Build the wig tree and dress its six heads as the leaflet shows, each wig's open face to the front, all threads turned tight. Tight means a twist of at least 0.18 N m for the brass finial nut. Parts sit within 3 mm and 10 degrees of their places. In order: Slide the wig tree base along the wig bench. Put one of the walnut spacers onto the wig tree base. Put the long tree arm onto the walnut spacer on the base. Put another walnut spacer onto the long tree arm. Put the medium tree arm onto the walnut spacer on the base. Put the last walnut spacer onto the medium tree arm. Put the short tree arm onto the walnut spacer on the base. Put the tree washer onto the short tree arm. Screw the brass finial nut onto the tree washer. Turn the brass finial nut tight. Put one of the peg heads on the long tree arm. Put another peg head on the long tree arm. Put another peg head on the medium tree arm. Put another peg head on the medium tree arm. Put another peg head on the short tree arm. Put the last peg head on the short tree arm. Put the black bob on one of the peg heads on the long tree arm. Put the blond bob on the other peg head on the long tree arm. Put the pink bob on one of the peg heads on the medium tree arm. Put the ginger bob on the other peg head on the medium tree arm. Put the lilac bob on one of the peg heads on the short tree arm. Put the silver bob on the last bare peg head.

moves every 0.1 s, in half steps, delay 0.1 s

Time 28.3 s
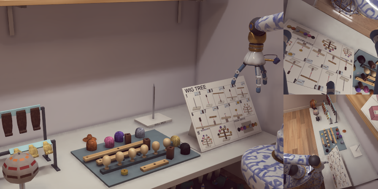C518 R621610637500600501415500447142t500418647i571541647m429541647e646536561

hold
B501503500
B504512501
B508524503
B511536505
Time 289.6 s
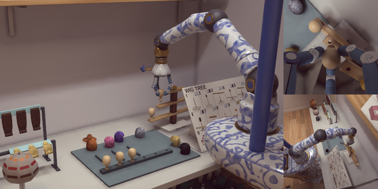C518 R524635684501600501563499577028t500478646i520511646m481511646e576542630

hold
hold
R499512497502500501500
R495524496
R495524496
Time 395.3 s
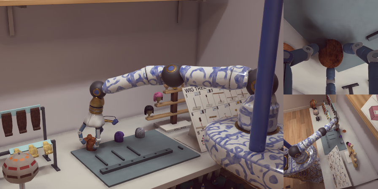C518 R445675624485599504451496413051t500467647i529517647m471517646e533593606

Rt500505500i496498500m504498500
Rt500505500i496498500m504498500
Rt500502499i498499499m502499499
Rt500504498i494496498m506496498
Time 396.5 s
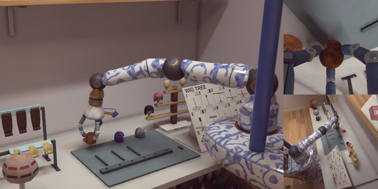C518 R445665624484599505451496413041t500473646i525514646m475515646e533587608

hold
hold
R516490508498508499500e518486526
R537480516498518499500
R554468527496528499500
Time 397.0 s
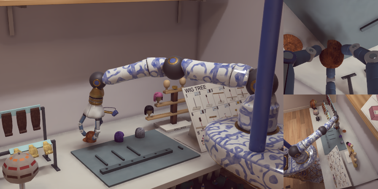C518 R446664624485599504449496414041t500473646i525514646m475515646e535585609

R564464529494534498500
R571462532494536498500
R572460534495538496500
R572460534495538496500
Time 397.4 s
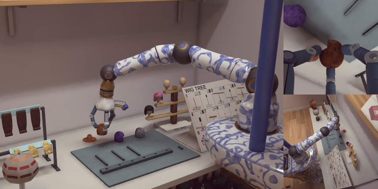C518 R459657630486599505431494428041t500473646i525514646m475515646e545571621

R572460534495538496500
R575460538494538498500e559450529
R575458540494536498500
R577458540495536496500
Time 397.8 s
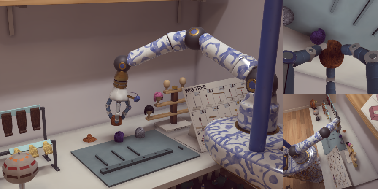C518 R475649638489599505413493450041t500473646i525514646m475514646e558558628

R580458544495536496500
R581458546497538497500
R584456548497538497500
R584454548497536497500e565458504
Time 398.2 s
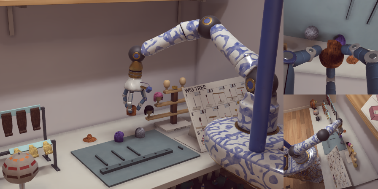C518 R492640647492600505403493476041t500473646i525514646m475514646e571547631

R583454551497536497500e564464501
R587456553497538497500e562464496
R587456551497538497500e559464493
R587456553499538497500e556466489
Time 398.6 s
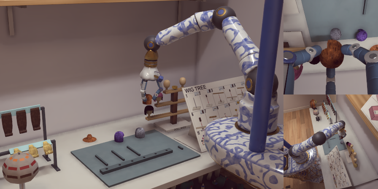C518 R510631658495600505400495503041t500473646i525514646m475514646e585538631

R587456553499536497500e550470487
R583460551500536496500e544476487
R579464550500536496500
R573470550499536497500
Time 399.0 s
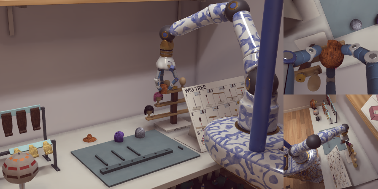C518 R529621669498600505405496531041t500473646i525514646m475514646e597531628

R569474548499538497500
R564478546501538498500
R560484545501536496500
R555488545501536496500
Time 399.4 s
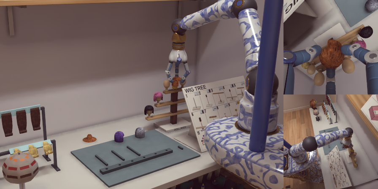C518 R544615680500600505417497556041t500473646i525514646m475514646e603529626

R551490545501538496500
R547494544503538499500
R544498541503536499500e511512511
R542500540503536497500
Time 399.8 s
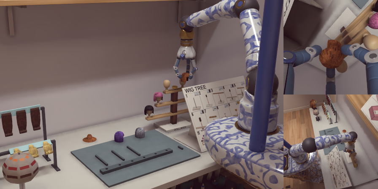C518 R556613689503600505436498577041t500473646i525514646m475514646e605529627

R540504541503536497500
R535506542503536497500
R533510543503538497500
R526516544503538497500
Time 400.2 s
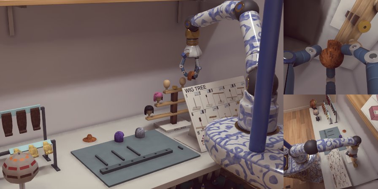C518 R564614698506600506459497591041t500473646i525514646m475514646e605533630

R517522545503536497500
R498536544503532497500
R482548542504530500500
R476546534504524500500
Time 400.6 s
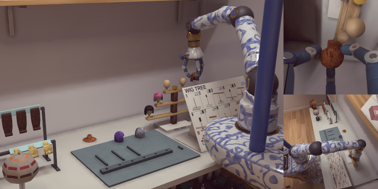C518 R568619708509599505484496599041t500473646i525514646m475514646e602540636

R481536523504516500500
R489518511503508499500
hold
R498500499
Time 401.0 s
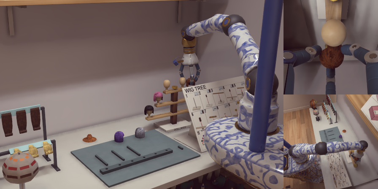C518 R564627713511599506497495600041t500473646i525514646m475514646e596548640

hold
hold
hold
R502512501
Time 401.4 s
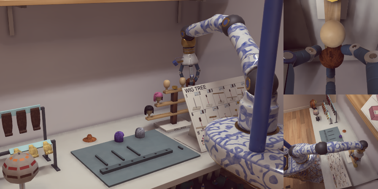C518 R563627713511599506497494600041t500473646i525514646m475514646e596548640

R502526501
R500532500
R500532500
R501532498
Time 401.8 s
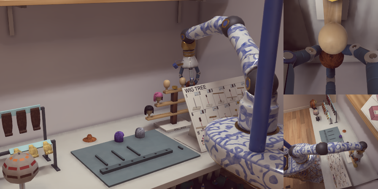C518 R564631713511599506497495600041t500473646i525514646m475514646e596550641

R501530498
R500522500e506510507
R500514500
R500508500
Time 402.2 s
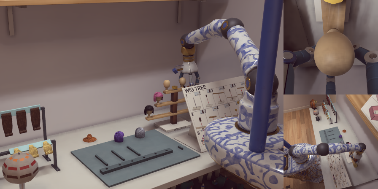C518 R564637713511599506497494600041t500473646i525514646m475514646e596552642

hold
R500500500
hold
Rt500503500i496498499m504498499
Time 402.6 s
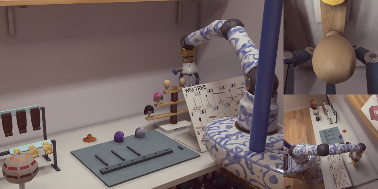C518 R563638713511599506497494600041t500473646i525514646m475515646e597553643

Rt500501500i499499500m501499500
Rt500499500i501500500m499500500
Ri501501500m499501500
Rt500498500i502501500m498501500
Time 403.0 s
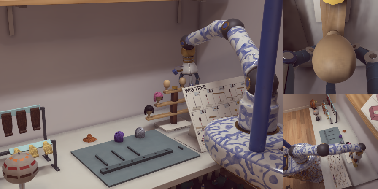C518 R564638713511599506497494600043t500472647i526515647m474515647e597553643

Rt500497500i502502500m498501500
Rt500493500i505503500m495503500
Rt500491500i507504500m493504500
Rm495503500
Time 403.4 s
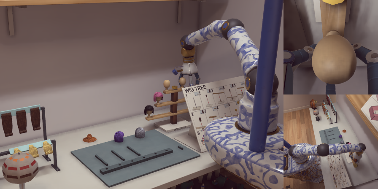C518 R564638713511599506497494600049t500469647i528516647m472516647e597553643

hold
hold
Rt500499500
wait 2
R500480500
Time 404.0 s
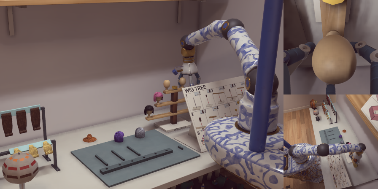C518 R564638713511599506497494600062t500461647i534520647m467519647e597553643

R500458500
R500440500
R500430500t500503500i497498500m502499500
R495418496500494500500t500504499i496497499m504498499
